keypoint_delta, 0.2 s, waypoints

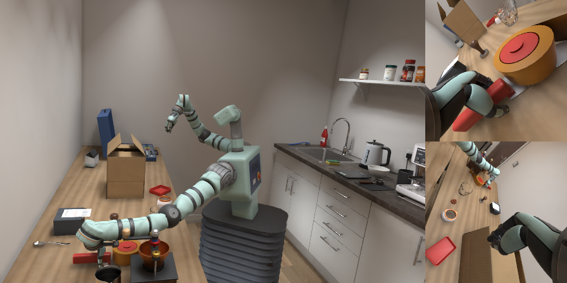R -221 346 1761, -19 98 9, -42 0 -91, 0, tips 8 37 101, 18 39 105, 2 43 106. L -351 721 1020, 7 100 2, 24 0 -97, 28, tips 13 -18 104, 18 -58 106, 3 -60 105. Base. Camera 733, 2 21 98, 100 -9 0

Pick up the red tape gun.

R501500499498500501498500501t499499501i500500499m500498499 L500500500498500508502500492t500497500i500506500m500504500 B500501499
